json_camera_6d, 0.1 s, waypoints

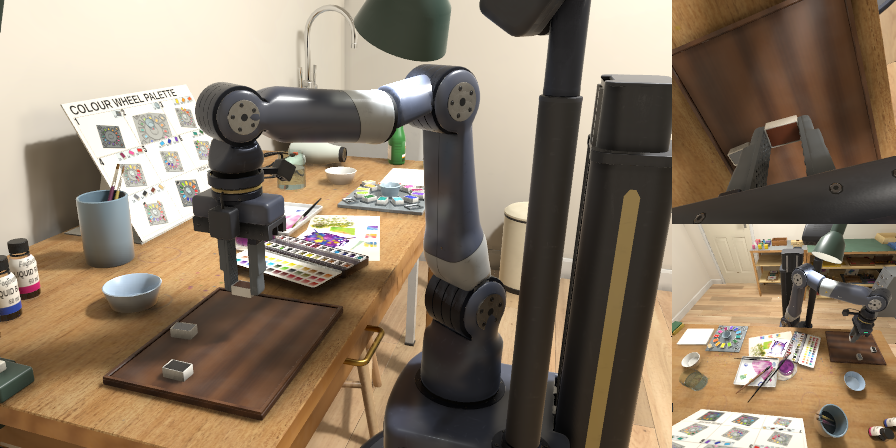R -122 77 786, 2 94 33, 92 11 -37, 29. Base. Camera 402, -1 -95 -32
{"arm": {"position": [-0.122, 0.077, 0.786], "rotation": [0.389, -0.315, 0.866, 0.921, 0.114, -0.373], "gripper": 0.029}, "base": [0.000, 0.000, 0.000]}

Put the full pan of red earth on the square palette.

{"arm": {"position": [-0.114, 0.050, 0.859], "rotation": [0.377, -0.320, 0.869, 0.926, 0.113, -0.360], "gripper": 0.020}, "base": [0.000, 0.000, 0.000]}
